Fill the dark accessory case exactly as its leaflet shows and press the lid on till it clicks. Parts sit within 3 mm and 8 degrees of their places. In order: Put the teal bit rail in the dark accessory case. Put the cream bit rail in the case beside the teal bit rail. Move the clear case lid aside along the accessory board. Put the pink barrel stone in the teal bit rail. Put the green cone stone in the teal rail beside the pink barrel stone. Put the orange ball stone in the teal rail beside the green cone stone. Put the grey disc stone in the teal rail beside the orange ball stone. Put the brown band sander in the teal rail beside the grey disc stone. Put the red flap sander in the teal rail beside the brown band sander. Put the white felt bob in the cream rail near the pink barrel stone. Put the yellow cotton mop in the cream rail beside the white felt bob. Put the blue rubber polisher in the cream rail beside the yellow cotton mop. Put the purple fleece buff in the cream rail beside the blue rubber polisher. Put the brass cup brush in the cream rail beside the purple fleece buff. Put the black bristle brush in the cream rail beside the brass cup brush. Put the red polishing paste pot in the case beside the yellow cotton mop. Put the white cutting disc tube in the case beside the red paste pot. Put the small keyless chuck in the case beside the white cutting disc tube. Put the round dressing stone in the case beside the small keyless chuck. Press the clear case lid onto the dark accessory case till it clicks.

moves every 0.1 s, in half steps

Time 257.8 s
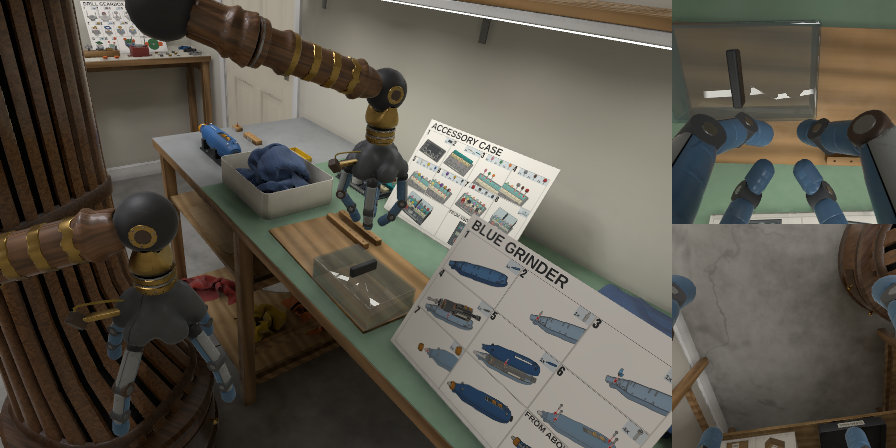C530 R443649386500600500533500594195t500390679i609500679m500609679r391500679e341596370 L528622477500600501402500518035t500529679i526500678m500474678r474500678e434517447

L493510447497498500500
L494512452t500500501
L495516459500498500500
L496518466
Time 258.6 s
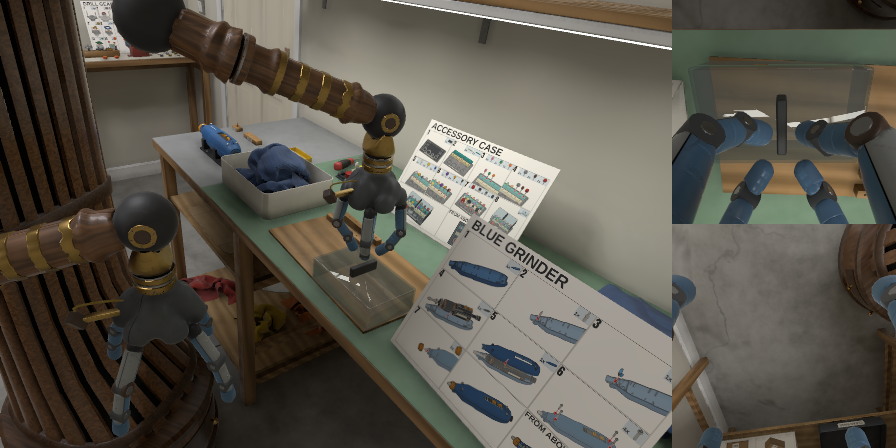C530 R443649386500600500533500594195t500390679i609500679m500609679r391500679e341596370 L526630460500600501401500516036t500528679i528500679m500472679r472500678e430522446

L496520496
L497516500
L499512501
hold
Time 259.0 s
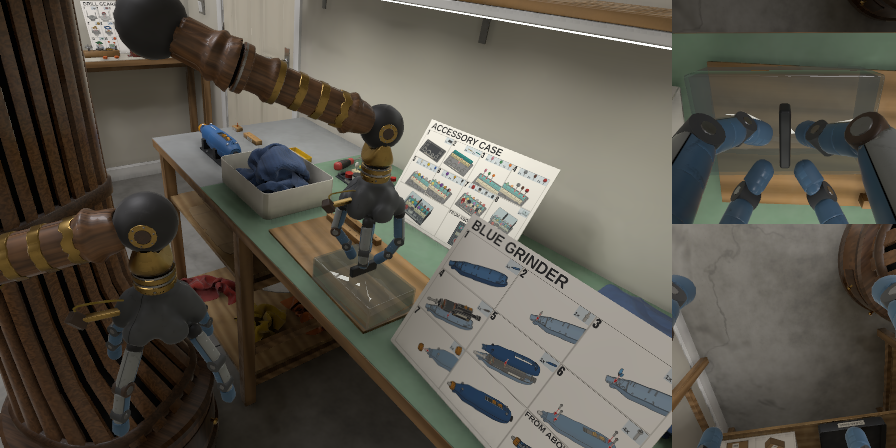C530 R443649386500600500533500594195t500390679i609500679m500609679r391500679e341596370 L526635459500600501401500516036t500528679i528500679m500472679r472500678e430524447

L500500503
hold
hold
hold
L497508503
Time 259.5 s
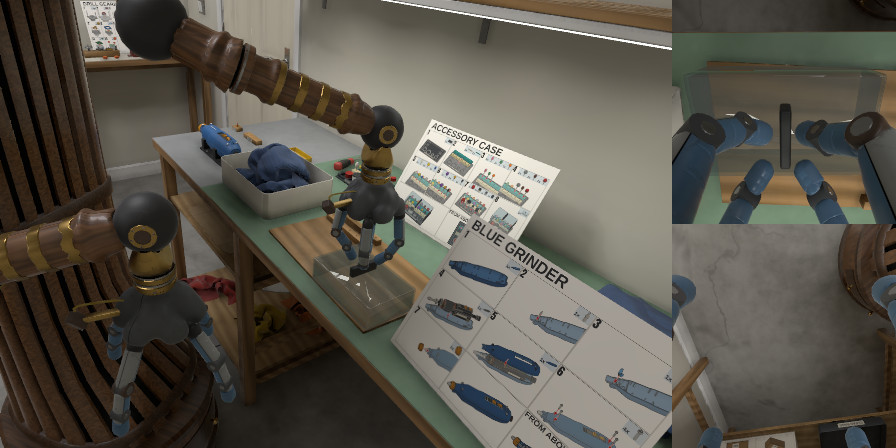C530 R443649386500600500533500594195t500390679i609500679m500609679r391500679e341596370 L526635459500600500401500516036t500528679i528500679m500472679r472500678e430525447

L497520503
L498526504
L498524504
L498520504
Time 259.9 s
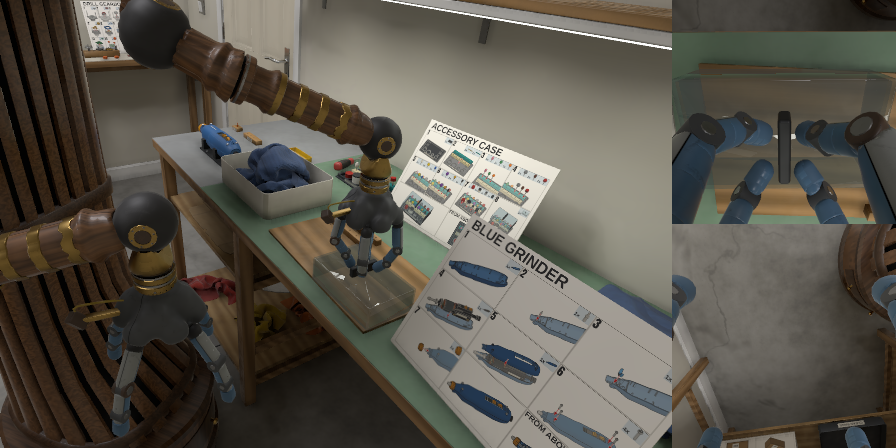C530 R443649386500600500533500594195t500390679i609500679m500609679r391500679e341596370 L526641459500600501401500517036t500528679i528500679m500472679r472500678e431528448

L497514503
L497508503
L500502503499500499500
L500498503
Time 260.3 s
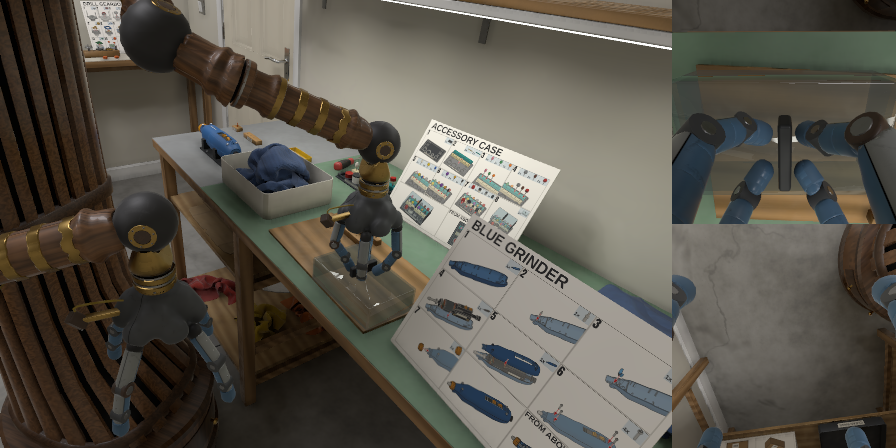C530 R443649386500600500533500594195t500390679i609500679m500609679r391500679e341596370 L526642459500600500401500516036t500528679i528500679m500472679r472500678e431530448

Lt500497500i498500500m500502500r502500500
Lt500495500i496500500m500504500r504500500
Lt500495500i495500500m500505500
Lt500495500i495500500m500505500r504500500
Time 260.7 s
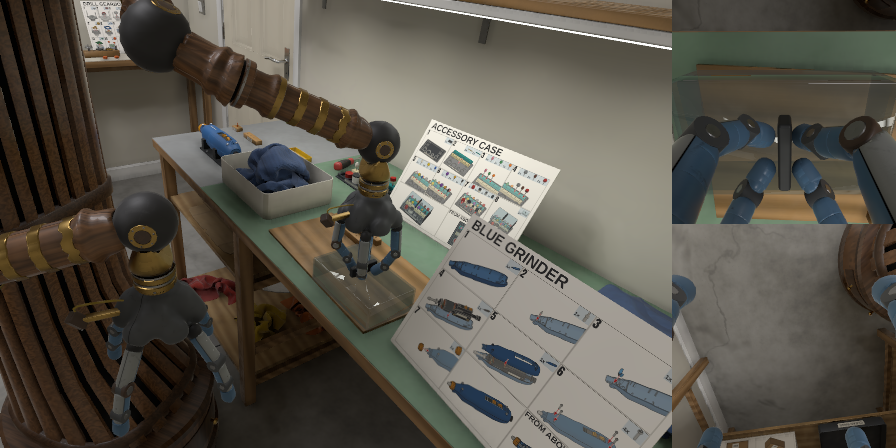C530 R443649386500600500533500594195t500390679i609500679m500609679r391500679e341596370 L526642459500600500401500516027t500523679i524500679m500476679r476500679e431530448

Lt500495500i495500500m500505500r504500500
Lt500494500i495500500m500505500r504500500
Lt500500499i495500500m500505500r505500500
Li500500499m500501500r505500500
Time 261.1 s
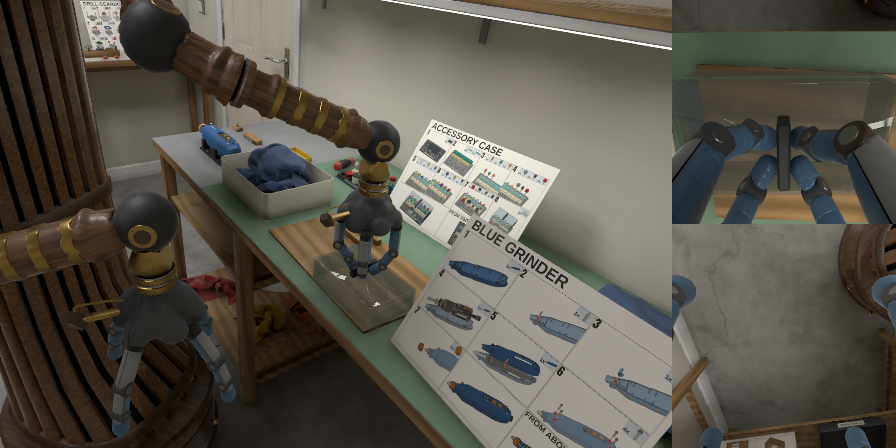C530 R443649386500600500533500594195t500390679i609500679m500609679r391500679e341596370 L526642459500600500401500517021t500521679i520500680m500480680r479500679e431530448

Lt500496499i498500499m500503499r501500500
Lt500488495i488500493m499512493r511500493
Lt500481491i476500487m499523486r521499486
Lt500479487i470501481m499530480r527499482
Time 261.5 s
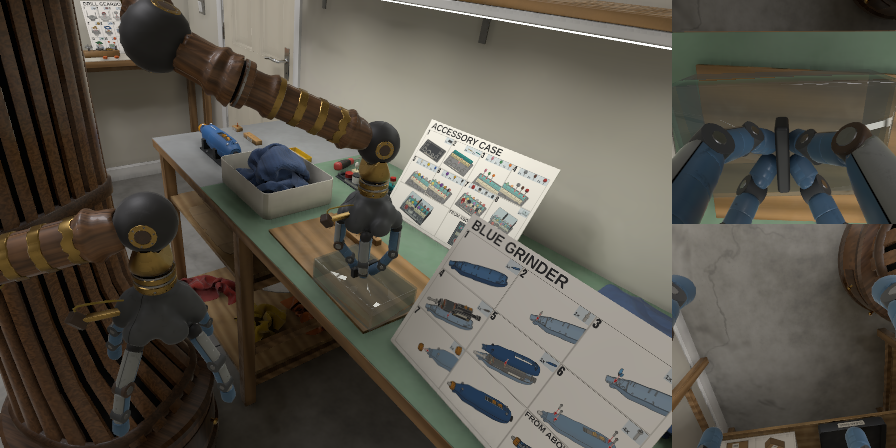C530 R443649386500600500533500594195t500390679i609500679m500609679r391500679e341596370 L526642459500600500401500517013t500516678i517497678m502483678r484502676e431530448

Li472503482r523498485
Lt500482489i474506483m497526483r522496486
Li475507483r520494487
Li475508483r520493487
